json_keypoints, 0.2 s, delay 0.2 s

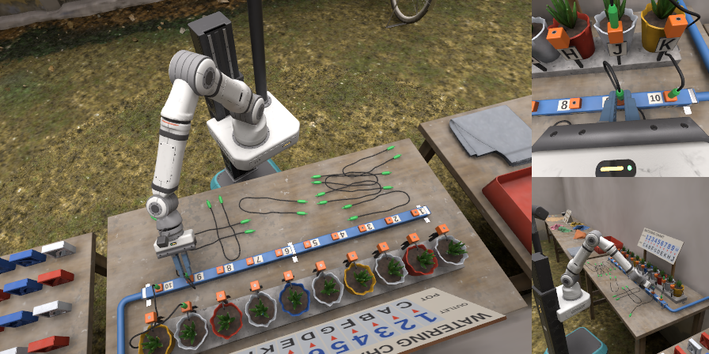R 470 -487 88, 69 -22 -69, -31 -95 0, 11. Base. Camera 802 -364 969, -45 26 -85, 56 83 -5
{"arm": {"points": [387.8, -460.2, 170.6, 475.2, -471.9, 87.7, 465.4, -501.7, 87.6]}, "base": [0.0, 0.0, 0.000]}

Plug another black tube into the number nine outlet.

{"arm": {"points": [387.5, -459.6, 165.9, 473.5, -477.1, 83.4, 467.1, -496.6, 83.4]}, "base": [0.2, 0.0, 0.000]}
